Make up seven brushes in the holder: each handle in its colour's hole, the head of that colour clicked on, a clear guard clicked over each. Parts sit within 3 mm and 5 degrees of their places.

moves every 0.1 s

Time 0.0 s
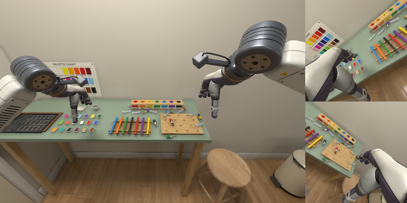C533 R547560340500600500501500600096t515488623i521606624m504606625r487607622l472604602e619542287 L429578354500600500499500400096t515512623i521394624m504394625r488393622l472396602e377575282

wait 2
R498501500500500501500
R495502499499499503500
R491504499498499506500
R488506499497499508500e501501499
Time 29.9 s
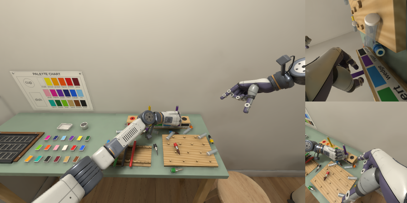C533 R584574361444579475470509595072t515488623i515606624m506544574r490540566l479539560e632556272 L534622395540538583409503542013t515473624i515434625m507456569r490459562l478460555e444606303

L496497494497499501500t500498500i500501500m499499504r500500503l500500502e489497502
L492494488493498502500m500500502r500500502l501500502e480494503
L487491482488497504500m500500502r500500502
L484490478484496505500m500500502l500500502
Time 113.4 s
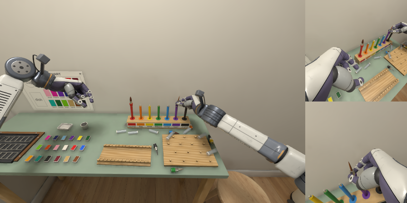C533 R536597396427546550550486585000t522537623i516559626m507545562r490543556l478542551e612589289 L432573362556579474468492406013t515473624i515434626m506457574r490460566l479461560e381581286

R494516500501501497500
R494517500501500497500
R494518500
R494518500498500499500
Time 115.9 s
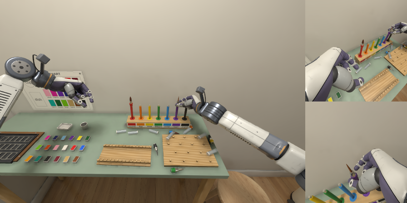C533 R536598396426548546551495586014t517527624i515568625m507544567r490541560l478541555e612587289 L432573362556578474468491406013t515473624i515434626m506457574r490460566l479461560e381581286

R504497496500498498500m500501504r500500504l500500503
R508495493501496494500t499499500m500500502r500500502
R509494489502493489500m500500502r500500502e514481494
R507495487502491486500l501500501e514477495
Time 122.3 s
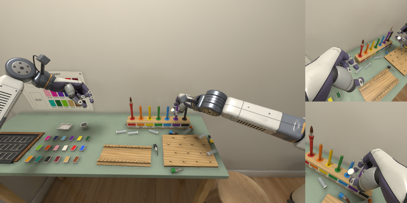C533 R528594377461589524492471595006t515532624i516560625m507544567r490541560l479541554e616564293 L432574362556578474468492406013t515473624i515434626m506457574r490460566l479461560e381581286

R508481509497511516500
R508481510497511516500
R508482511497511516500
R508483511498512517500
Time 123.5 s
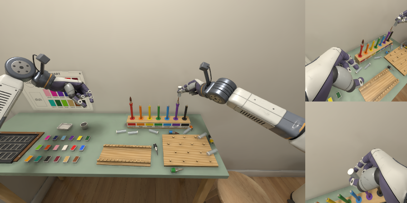C533 R536576394426553542549498587006t515532624i516560625m507544567r490541560l479541554e615570293 L432573362556578474468491406013t515473624i515434626m506457574r490460566l479461560e381581286

R501503509499505507500
R500501503t501506499
hold
hold
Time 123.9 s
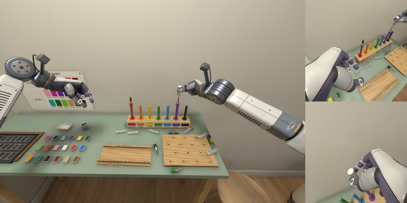C533 R536576396425550545551500586005t515532625i516560626m507544567r490541560l479541554e614572294 L432573362556578474468491406013t515473624i515434626m506457574r490460566l479461560e381581286

hold
R500500501499500499500
R500501502
R500502502499500500500
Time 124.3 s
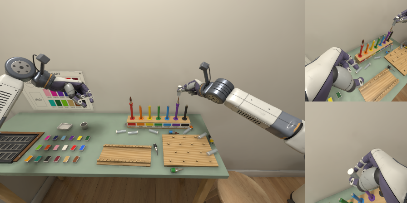C533 R536576396426551544551501586005t515532625i516560626m507544567r490541560l479541554e613571294 L432573362556578474468491406013t515473624i515434626m506457574r490460566l479461560e381581286

R501504502499500500500
R501507501
R500510500
R500512499
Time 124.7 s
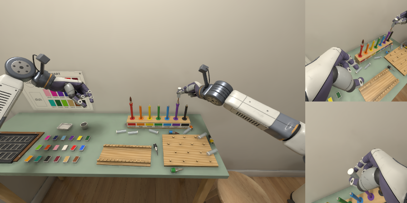C533 R536580397426551544551501586005t515532625i516560626m507544567r490541560l479541554e613572294 L432573362556578474468491406013t515473624i515434626m506457574r490460566l479461560e381581286

R500512499
R500512500
R500513500
R500512500
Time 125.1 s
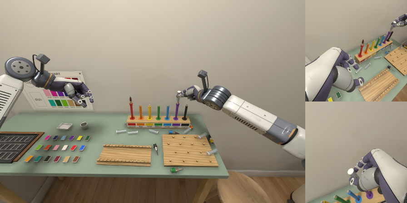C533 R536585397426551544551501586005t515532625i516560626m507544567r490541560l479541554e613575293 L432573362556578474468491406013t515473624i515434626m506457574r490460566l479461560e381581286

R500511499
R500507499
hold
hold
hold
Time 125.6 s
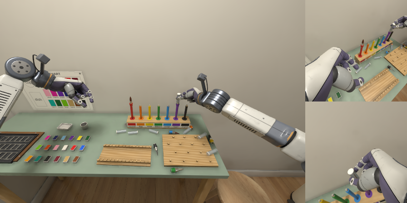C533 R536587396426551544551501586005t515532625i516560626m507544567r490541560l479541554e613577293 L432573362556578474468491406013t515473624i515434626m506457574r490460566l479461560e381581286

R500502500t501509497i501492498r500501499
R500505500t501510496i501490497m500500498r499501498l500500499e500499500
R500507500t502511497i502489497m500500497r499501497l500501498
R500507500
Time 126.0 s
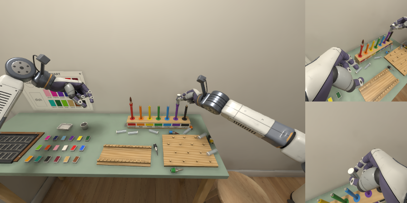C533 R536589396426551544551501586004t516533624i516560626m507544565r490542558l478541552e613577292 L432574362556578474468491406013t515473624i515434626m506457574r490460566l479461560e381581286

R499510500501500499500t501510497m500501498r500501498
R499512500502500498500
R500512500t499513496i502487496l500500499
R500509500t498515495i502484494
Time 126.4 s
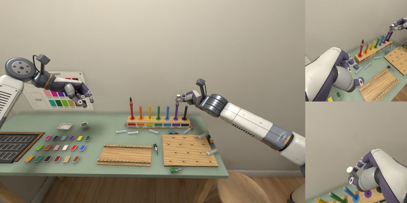C533 R536591397426551545551498586004t519533624i517560626m507545563r490543556l478542551e613579292 L432573362556578474468492406013t515473624i515434626m506457574r490460566l479461560e381581286

R500504501498500500500t497517494i502482493
R500501501497500501500t497519493i502480492
R500501501t498521492i504478491
Rt499522492i504477491
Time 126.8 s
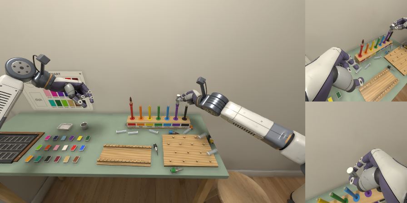C533 R536591396426551544551501586004t517534624i522560626m507545563r490543556l478542551e613578292 L432574362556578474468492406013t515473624i515434626m506457574r490460566l479461560e381581286

hold
Ri495477490
R500499501
Rt502522492
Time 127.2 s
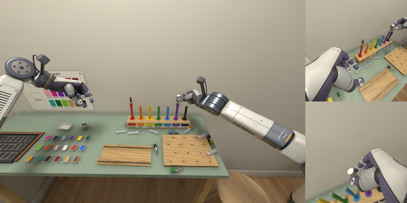C533 R536590396426551544551501586004t514533624i515559626m507545563r490543556l478542551e613578293 L432573362556578474468492406013t515473624i515434626m506457574r490460566l479461560e381581286

Rt505523492i504478491
R502504501
R504503501
R505503501
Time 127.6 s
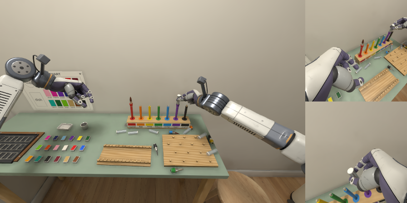C533 R537590397426551544551500586004t516533624i516559626m507545563r490543556l478542551e613578292 L432574362556578474468492406013t515473624i515434626m506457574r490460566l479461560e381581286

hold
R500503501
R496503500
hold
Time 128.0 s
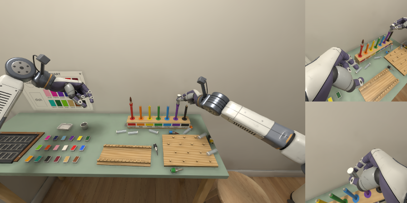C533 R536590397426551544551500586004t517533624i516559626m507545563r490543556l478542551e613578292 L432574362556578474468492406013t515473624i515434626m506457574r490460566l479461560e381581286

R497503500
hold
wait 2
R500501501t502523491
R501500501t501517494i503483494
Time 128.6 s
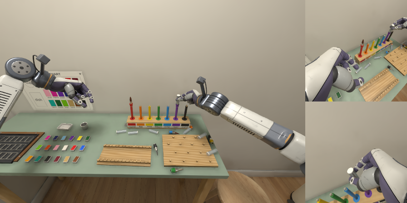C533 R536590397426551544551500586004t516533624i516559626m507545563r490543556l478542551e613578292 L432574362556578474468492406013t515473624i515434626m506457574r490460566l479461560e381581286

Rt501506498i501494498
Rt500499500i499501500
Rt501497500i499503500
Rt500495500i499505500
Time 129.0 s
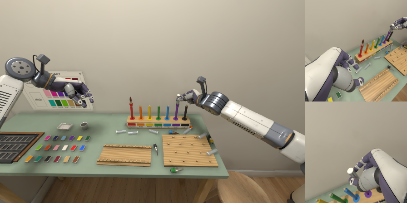C533 R536590397426551544551501586007t516531624i516562626m507545563r490543556l478542551e613578292 L432574362556578474468491406013t515473624i515434626m506457574r490460566l479461560e381581286

Rt499492500i499509499m500498503r500498503l501498504
Rt499495500i499506499m500499503r500499503l500499503
Rt499498500m499499507r500498506l501498506
R500499499500500499500t499498500i500502500m499499507r500499505l500500503
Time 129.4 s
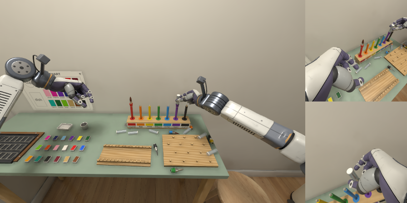C533 R536590397426551544551501586016t516525624i515569625m507544567r490541560l478540555e613578292 L432574362556578474468491406013t515473624i515434626m506457574r490460566l479461560e381581286

R505496497501498497500m500500506r500500504l500500503
R510493494502495495500m500500502r500500502l500500502
R513491493503492491500m500500502r500500502l501499503
R513492492504490487500m500500502l501500501e513481492
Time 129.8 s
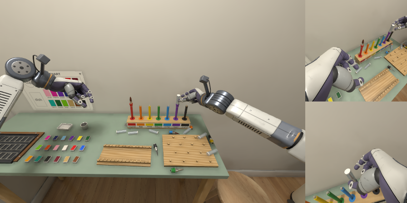C533 R539588395428556541546495589019t515523624i515571625m506543573r490541564l478539559e616575290 L432574362556578474468492406013t515473624i515434626m506457574r490460566l479461560e381581286

R512492492505488485500r500500502l501500501e512477493
R513495492505488484500m500501501e512481491
R513498491505488485500
R512502491504488485500
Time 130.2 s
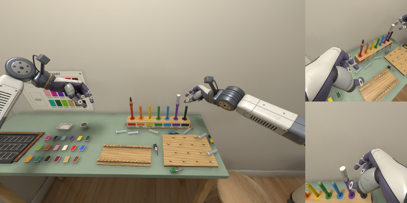C533 R545586391435568533528480594019t515523624i515571625m506543574r490541566l479539560e621567287 L432574362556578474468492406013t515473624i515434626m506457574r490460566l479461560e381581286

R510505492505487485500
R508509492505487485500
R507512492505488484500
R505513493505488484500
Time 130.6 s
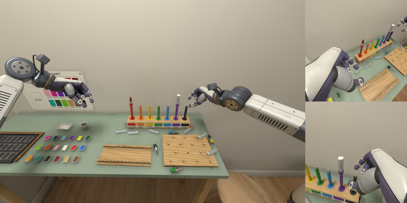C533 R549590387446579528505470595019t515523624i515571625m506544574r490541566l479539560e624564284 L432573362556578474468491406013t515473624i515434626m506457574r490460566l479461560e381581286

R503514495505488485500
R502515496505488485500
R501516496505487484500
R500516495505487484500
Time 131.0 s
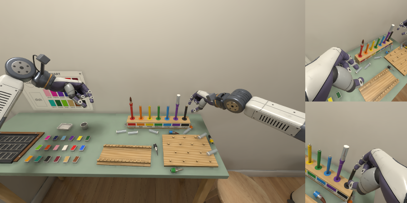C533 R551597385459588526481465592019t515523624i515571625m506544574r490541566l479539560e624563284 L432573362556578474468491406013t515473624i515434626m506457574r490460566l479461560e381581286

R499515496505488485500
R499516496504488485500e498496503
R499516497504488485500e497497504
R498517497505488485500e496499505
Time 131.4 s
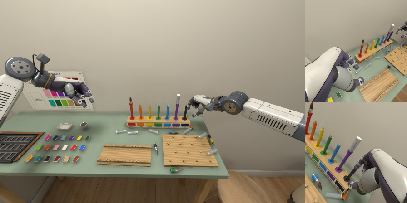C533 R551602384473593526461465585019t515523624i515571625m506544574r490541566l479539560e623561285 L432573362556578474468492406013t515473624i515434626m506457574r490460566l479461560e381581286

R497517497505488485500e496498505
R498517497505488484500e496499505
R498516498505488485500
R497517498505488485500
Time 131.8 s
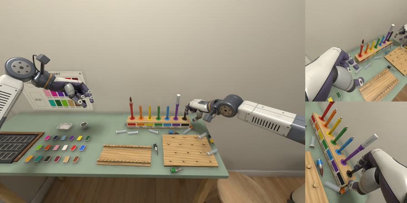C533 R551610383491595530437471572019t515523624i515571625m506544574r490541566l479539560e621562287 L432573362556578474468491406013t515473624i515434626m506457574r490460566l479461560e381581286

R497517498505488485500
R497517497505488485500
R498517498504488485500
R497518498504488484500
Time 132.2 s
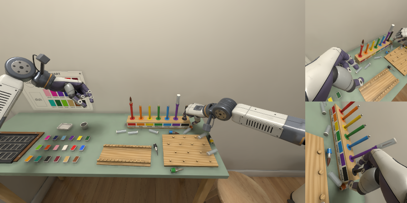C533 R550617382505593536421482558019t515523624i515571625m506544574r490541566l479539560e619562290 L432573362556578474468491406013t515473624i515434626m506457574r490460566l479461560e381581286

R497517498505488485500
R498517498505488485500
R498517498504490487500
R498516499503492490500
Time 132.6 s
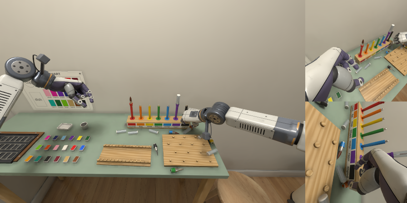C533 R549624381518588544410497543019t515523624i515571625m506544574r490541566l479539560e616563292 L432573362556578474468491406013t515473624i515434626m506457574r490460566l479461560e381581286

R500511500502495495500
R500504500
R500500500500500500500
hold
hold
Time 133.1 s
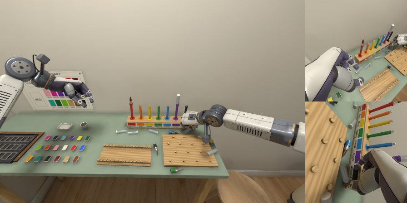C533 R549627381520586547408500539019t515523624i515571625m506544574r490541566l479539560e616564293 L432573362556578474468492406013t515473624i515434626m506457574r490460566l479461560e381581286

R500506500e499499501
R500512500
R500516500
R499516500
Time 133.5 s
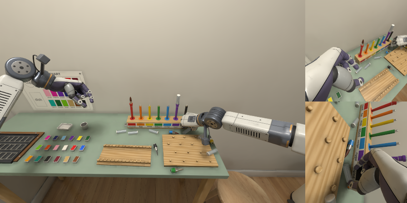C533 R549631382520586546408500539019t515523624i515571625m506544574r490541566l479539560e615565293 L432573362556578474468491406013t515473624i515434626m506457574r490460566l479461560e381581286

R499513500
R500509501500501500500t500505500i500496500
R501506500
R500503500t500505500i500495500
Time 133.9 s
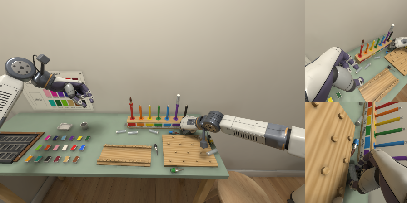C533 R549635382521586546408500540014t515526624i515568625m506544574r490541566l479539560e614567294 L432573362556578474468491406013t515473624i515434626m506457574r490460566l479461560e381581286

Rt500505500i500495500
Ri500495500
Rt500504500i500495500
Rt500501499i500498499
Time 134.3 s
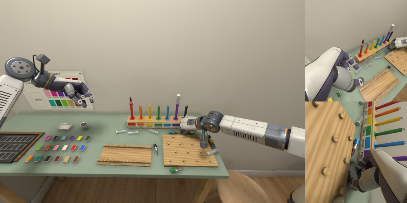C533 R549635382520586546408500540009t515530625i515564626m506544574r490541566l479539560e614567294 L432573362556578474468492406013t515473624i515434626m506457574r490460566l479461560e381581286

Rt501506498i501495498m500500499r500500499l500500499
R501500500t501510497i501491497m500500497r500500497l500500497
R500495500t501509498i501493498
R500488499t500505499i500497500m500500497r500500497l501500497
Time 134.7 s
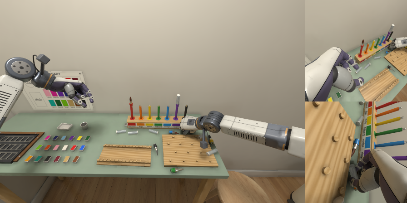C533 R549635381521586546408500540006t515531624i515562625m507544572r490541564l479539557e614567294 L432573362556578474468491406013t515473624i515434626m506457574r490460566l479461560e381581286

R499480495499504500500m500500497r500500497
R498476490499510500500t501504499m500500497l500501498
R497479482500514500500t502505499i501495499m500500497r500501498
R496485476500517500500
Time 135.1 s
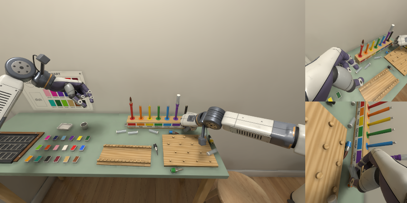C533 R549626377526587543414501550007t515531624i515562625m507544569r490541561l479540555e617565292 L432573362556578474468491406013t515473624i515434626m506457574r490460566l479461560e381581286

R497492472500518500500t501505499m500500498r500501498l500500499
R496495471500518500500t501506498i501494498e502504497
R496498470500518500500t501508498i501493498m500500498l500501499e502503498
R496499470500518500500t501509498i501492498m500500498r500501498l500501498e499503501
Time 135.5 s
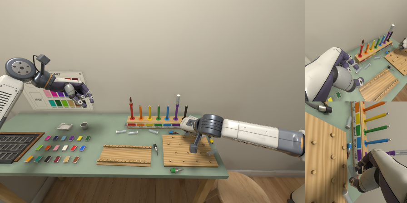C533 R548624365536587535429500571006t515531624i516562625m507544566r490542559l478540554e618566290 L432574362556578474468491406013t515473624i515434626m506457574r490460566l479461560e381581286

R496504471500518500500t501510498i501492498m500500497
R496508473500517500500t502511497i501491497m500501498r500501498l500501498
R497516480500515500500i501490497m500501498
R498520488500513500500t502511497i501489497r499500499
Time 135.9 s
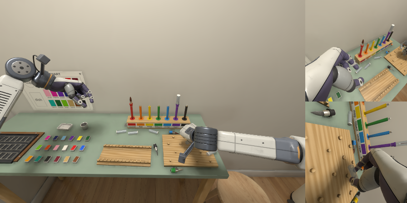C533 R547626355542587527446500584006t514532624i516561625m507545564r490543557l478542552e616570291 L432574362556578474468491406013t515473624i515434626m506457574r490460566l479461560e381581286

R499519494t502510498i501491498
R500512498t502506499i501494499
R500505500t502505499i501496499m500499502r500500501l501499501
R500501500499500500500l501499502
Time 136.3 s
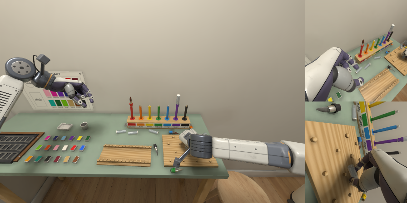C533 R547632352544587523454500589006t515532625i516562626m507545563r490543557l478542551e614574292 L432574362556578474468491406013t515473624i515434626m506457574r490460566l479461560e381581286

Rm500499503r500499502
hold
hold
Rt500503499i500497499
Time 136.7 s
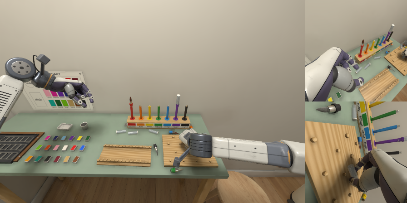C533 R547632352544587523454500589006t515532624i516562626m507544566r490542559l478541553e614574293 L432574362556578474468491406013t515473624i515434626m506457574r490460566l479461560e381581286

Rt500501500i500501500m500500499r500500499
Rt500498500i500502500
Rt500496500i500504500
Rt501491500i500508500m500500502r500500502l500499501
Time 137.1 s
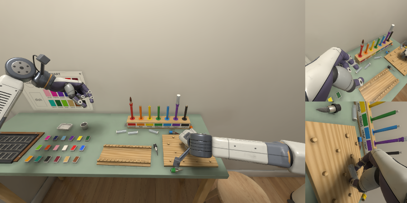C533 R547632352544587523454500589011t515529625i516566626m507544565r490542558l478541553e614574293 L432574362556578474468491406013t515473624i515434626m506457574r490460566l479461560e381581286

Rt500492500m500501504r500499504l501498503
Rt500495500m499500506r500499504
Rt500499500i500501500m499500506r500499505l501499503
Ri499500500
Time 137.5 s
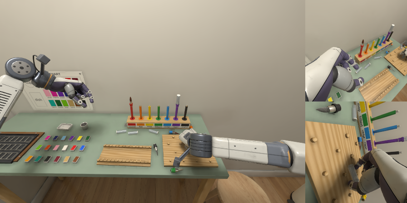C533 R547632352544587523454500589020t515522625i516571626m506544571r490540563l479539556e614574293 L432574362556578474468491406013t515473624i515434626m506457574r490460566l479461560e381581286

Rl500500502
R500498500500501501500m500500502r500500502
R500493501499502504500l500500502
R501488501497503509500
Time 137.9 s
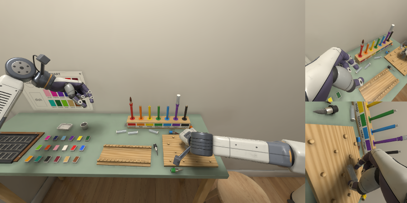C533 R546631352541589521455500589020t515523625i515572626m506543574r490540566l479539559e614573292 L432574362556578474468491406013t515473624i515434626m506457574r490460566l479461560e381581286

R502485501495504514500
R503486501494504517500t500504499i500495499
R503486501493505518500t500508498i501491498m500500498r500500498l500501498e515491486
R503487501493505518500t500503499i500497499m501500500r500500499l500501500
